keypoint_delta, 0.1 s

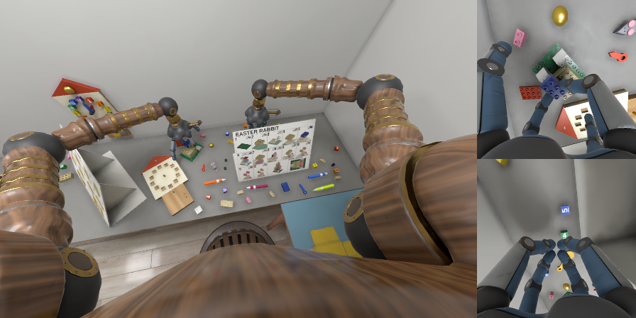R 100 751 622, 1 100 0, -72 0 -70, 13, tips 0 -16 179, 16 0 179, 0 16 178, -16 0 178. L -307 780 546, 1 100 1, 88 0 -47, 25, tips 0 22 177, 116 0 176, 0 -22 177, -115 0 177. Base. Camera 855, 0 87 49, 100 0 0

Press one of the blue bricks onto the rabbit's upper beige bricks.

R500501500503500504496500497t500501500i500500500m500500500r500500500 L500503500486500507513500493t500475484i500500500m500537474r500500500 B500500500
